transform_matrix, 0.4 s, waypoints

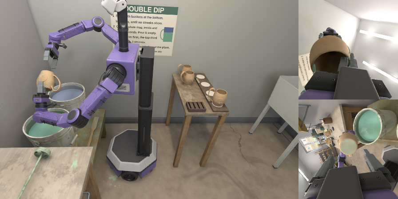R 565 30 1110, -8 82 -57, 5 -57 -82, 94. L 550 194 1049, 6 -59 80, -8 80 60, 10. Base. Camera -150 1066 1629, 1 -80 -60, -100 -5 5
right matrix: 0.995 0.054 -0.083 0.565 0.099 -0.568 0.817 0.030 -0.003 -0.821 -0.571 1.110; gripper: 0.094
left matrix: 0.995 -0.081 0.060 0.550 0.101 0.798 -0.594 0.194 0.001 0.597 0.803 1.049; gripper: 0.010
base: 0.000 0.000 0.000

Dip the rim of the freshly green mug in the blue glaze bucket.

right matrix: 0.993 0.071 -0.093 0.563 0.116 -0.565 0.817 0.061 0.006 -0.822 -0.569 1.085
left matrix: 0.995 -0.081 0.059 0.549 0.101 0.803 -0.588 0.194 0.000 0.591 0.807 1.050; gripper: 0.000
